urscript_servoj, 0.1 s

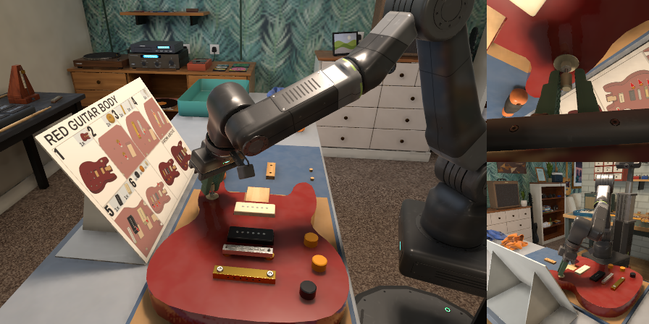R joints -40 42 71 -24 60 -102, 615 282 80, 34 -17 -92, 46 89 0, 16. Torso joints 337. Camera 307 824 471, 34 -82 -47, -92 -39 0
servoj([-0.6920, 0.7325, 1.2417, -0.4167, 1.0458, -1.7853])
rq_move(218)
set_torso([0.337])

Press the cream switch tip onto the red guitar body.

servoj([-0.6954, 0.7241, 1.2452, -0.4159, 1.0513, -1.7842])
